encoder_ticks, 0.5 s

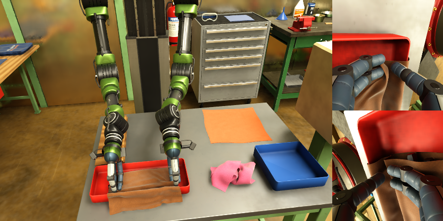R joints -16 25 61 -62 -15 -112, 790 -54 887, 63 8 -77, -78 2 -63, 5, tips 0 -12 145, 12 8 145, -12 11 146. L joints -10 21 72 -36 -28 -144, 762 154 887, 50 8 -86, 86 8 50, 9, tips 0 13 145, 12 -12 146, -12 -13 146. Torso joints 658. Base. Camera 1353 162 1560, -84 -4 -54, -3 100 -4
1862,2337,2740,1339,1876,779,5,0,-12,145,12,8,145,-12,11,146,1932,2290,2868,1642,1724,415,9,0,13,145,12,-12,146,-12,-13,146,658,0,0,2048

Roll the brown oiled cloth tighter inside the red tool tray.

1860,2320,2788,1433,1856,682,28,0,-19,145,12,28,148,-12,22,147,1931,2279,2911,1672,1697,380,22,0,20,146,12,-18,147,-12,-19,147,657,0,0,2048
